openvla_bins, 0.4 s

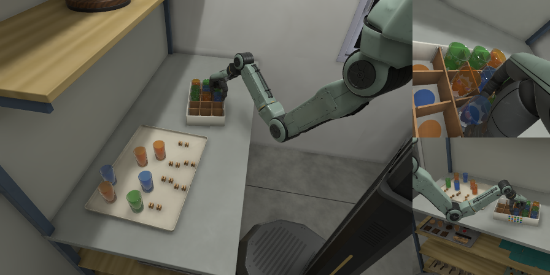R 61 -221 1293, -1 71 71, -69 -52 51, 31, tips 19 21 149, 20 88 150, 8 54 76, -13 51 68. Base. Camera 817, 1 -72 -69

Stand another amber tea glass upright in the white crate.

126 119 114 128 128 128 86 128 127 128 128 131 128 127 127 137 128 126 136 128 128 128
